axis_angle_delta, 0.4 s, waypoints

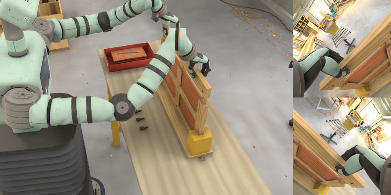R 653 -75 340, 0 0 -100, 99 14 0, 15, tips 13 25 104, 17 53 105, 4 53 105. L 611 222 340, 0 0 -100, -99 -14 1, 15, tips 13 -25 104, 18 -53 105, 4 -53 105. Base. Camera 335 -989 1075, 10 74 -67, 99 -14 0

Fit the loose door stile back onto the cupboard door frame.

right position: 0.0 0.0 -1.2; gripper: 0.1; thumb: 0.1 1.2 -0.4; index: 0.0 -0.9 -0.3; middle: 0.0 -0.3 -0.1
left position: -0.1 -0.1 -1.2; gripper: 0.1; thumb: 0.2 -1.3 -0.4; index: 0.0 0.7 -0.2; middle: 0.0 0.5 -0.2
base: 0.0 0.0 0.0
